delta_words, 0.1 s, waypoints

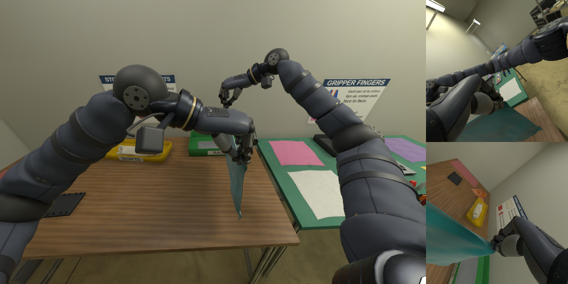R 53 199 566, -20 93 30, -95 -26 16, 0, tips 14 41 125, 21 49 125, 4 50 126, -12 47 122, -28 49 109. L 64 199 233, 36 92 11, -92 38 -9, 0, tips 16 -39 126, 21 -52 126, 4 -51 127, -13 -48 122, -28 -49 110. Base. Head -22 34. Camera 1386, 0 56 83, 100 0 0

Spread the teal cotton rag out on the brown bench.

R away 1 cw 1 open 1t503518494i499492497m500494497r500500500l500500500 L right 0 tipaway 0 open 1t501480493i500511496m500505497r500500500l500499500 B500500500 E502500
